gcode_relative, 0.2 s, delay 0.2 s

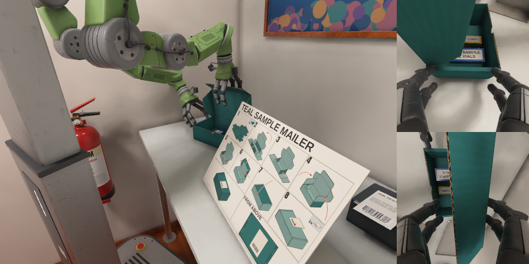R 541 -165 207, 16 -1 -99, 98 -7 16, 83, tips 18 -49 147, 18 50 147, -18 50 147, -18 -49 147. L 540 -2 75, -4 -66 -75, -100 7 -1, 104, tips 19 60 146, 18 -60 147, -18 -60 147, -18 60 147. Base. Camera -257 -682 490, 68 60 -42, 64 -77 -7

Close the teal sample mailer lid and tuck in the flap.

T1 G91 G1 X-19.0 Y1.2 Z-7.0 A0.1 B1.5 C0.0 S82.1
T1 M100 (index) 0.0 -1.5 -0.2
T2 G91 G1 X0.0 Y0.0 Z0.0 A0.0 B0.0 C0.0 S89.4
T2 M100 (thumb) -0.1 -0.3 1.2
